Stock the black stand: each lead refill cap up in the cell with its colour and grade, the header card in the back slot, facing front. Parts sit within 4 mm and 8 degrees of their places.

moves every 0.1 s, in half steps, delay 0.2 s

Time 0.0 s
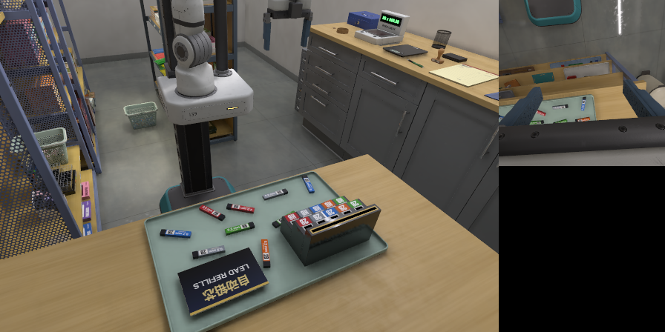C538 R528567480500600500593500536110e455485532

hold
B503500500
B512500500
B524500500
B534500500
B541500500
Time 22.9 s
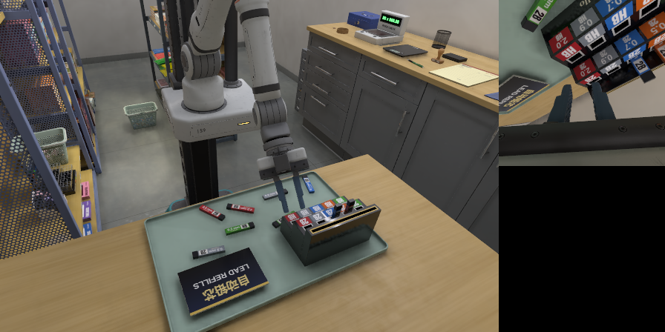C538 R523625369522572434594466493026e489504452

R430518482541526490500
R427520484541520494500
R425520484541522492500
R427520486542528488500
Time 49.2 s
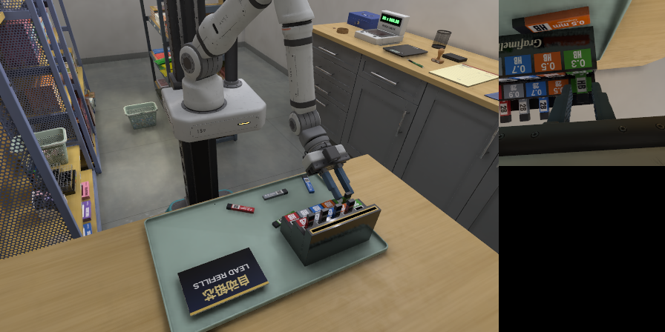C538 R561628390538546420590502544026e515514459

R493498531501454528500
R495506528499450532500
R495506526497448532500
R495506526494448534500
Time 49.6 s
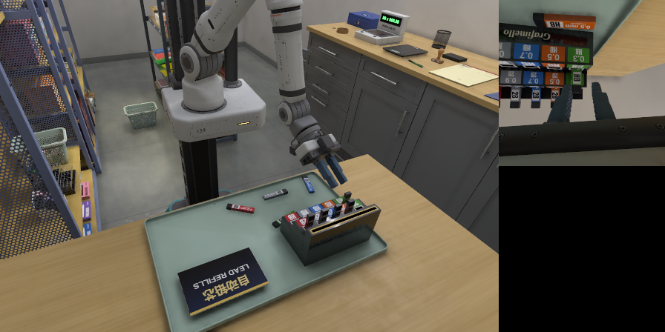C538 R559627396549553431575515565026e507508460

R493506525492450533500
R493508525491450531500
R493508523489450531500
R494506521487450531500
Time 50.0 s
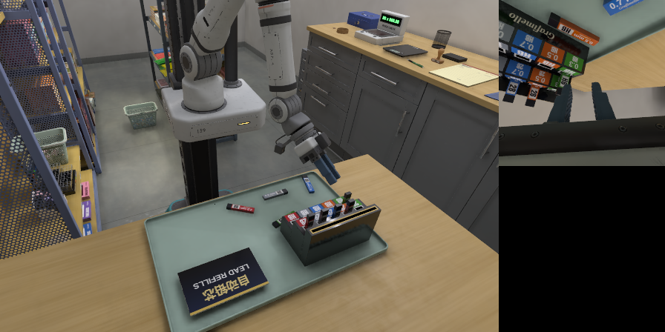C538 R558629401557563448541532585026e501505459

R492506521485450531500
R492506521485450531500
R492506521483450530500
R492506519481452530500
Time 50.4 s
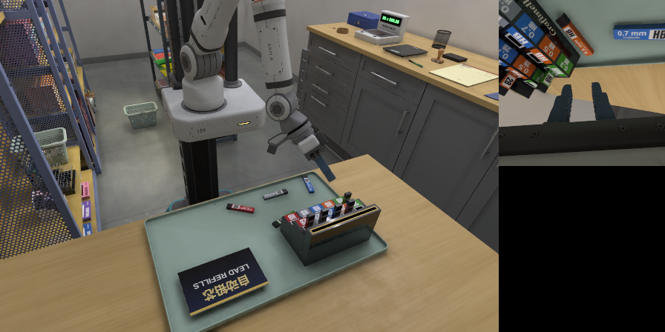C538 R556630406558572463500546589026e498503460

R490508519481452530500
R490508519480454532500
R490508519480454532500
R490506519480456532500
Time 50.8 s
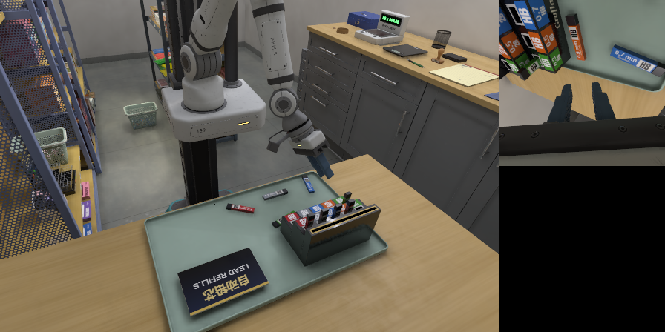C538 R554632410553580472460553575026e497502461

R486508519480458532500
R483510522480464534500
R481512526480470536500
R479514530482478538500
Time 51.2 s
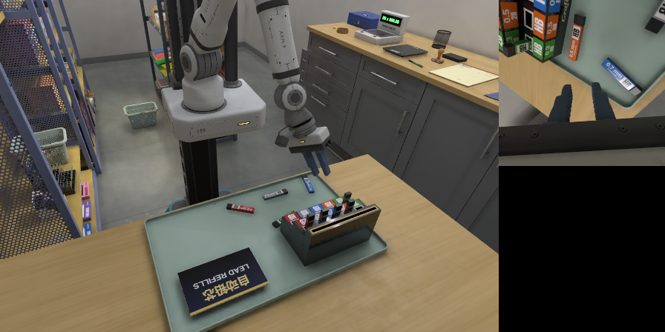C538 R552633414541588474428548550026e498501465

R477514530482482538500
R479514526480476536500
R484512520478468534500
R486512515480462534500
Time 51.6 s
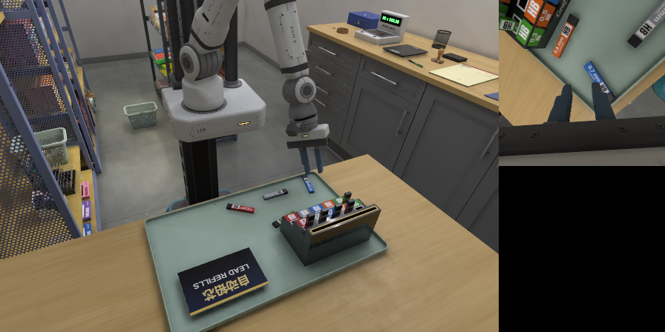C538 R548636419521592468410531531026e503501470

R491510513482458532500
R491510511483460528500
R493510509485464523500
R495510506490474515500
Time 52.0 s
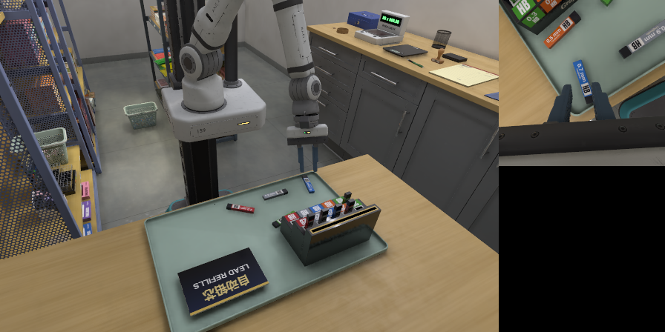C538 R545638423509591459401511501026e507502473

R498508504495482510500
R498504502497492506500
hold
R500500500
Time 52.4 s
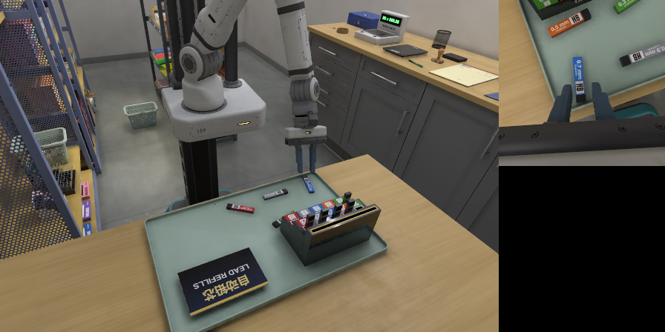C538 R545640424508589455401500484026e509503473

hold
hold
R506504497502500500500
R511508493502502498500
R507514495
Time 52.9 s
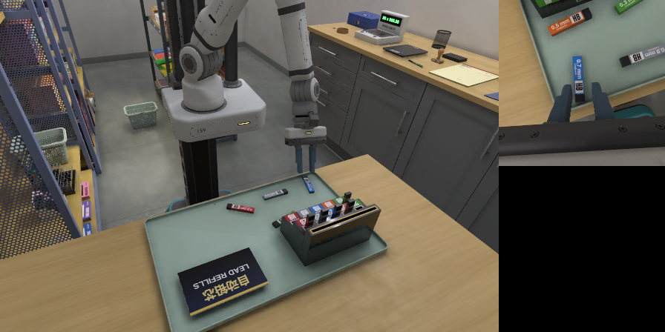C538 R545640424507589455401499484026e510503473

R502516498
R500522502
R500526500
R500522500
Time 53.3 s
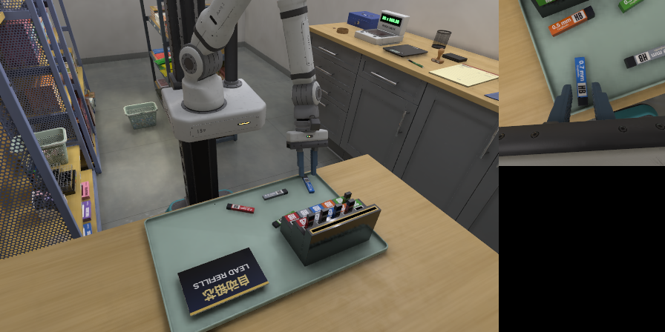C538 R546644423507589455401500485026e512506470

R500514500
hold
R500502500500500500486
R500502500
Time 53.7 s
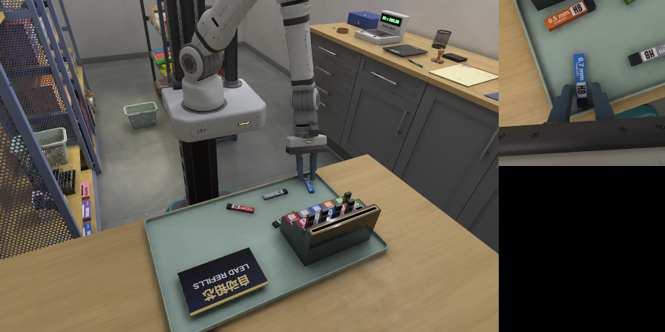C538 R546647423507589455401500485026e515508469

hold
hold
R500500500
hold
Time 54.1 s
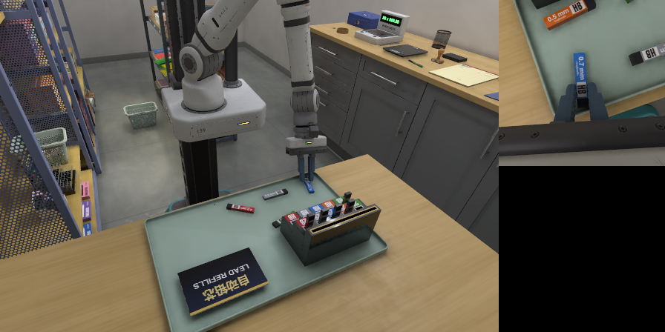C538 R546648423507589455401500485015e515508469

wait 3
R500488500
R500472498500502498500
R501454494503516490500
R501446490504530482500
R502452486507542475500
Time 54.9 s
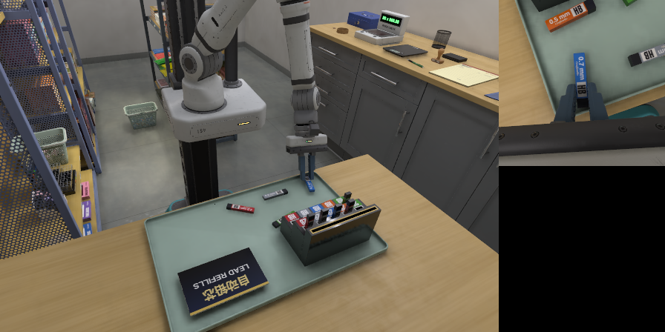C538 R546644423508589455401502486015e511505471

R500464486511548473500
R500474484513550473500
R502480482513550473500
R502482482513550473500
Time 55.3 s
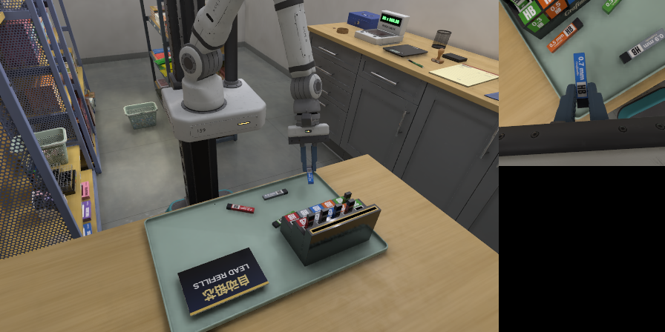C538 R546635420510590458403519517015e504500473

R502482480513548471500
R502482478513546471500
R501482476513546471500
R501482474511542471500
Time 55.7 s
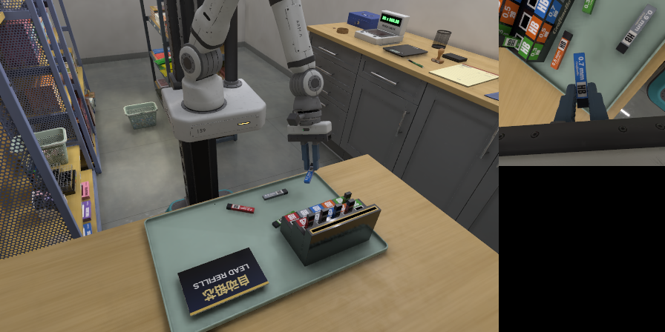C538 R546631416515591462421534551015e500499471

R503480468509538469500
R505476454508532467500
R504474442504528464500
R505474436502526462500
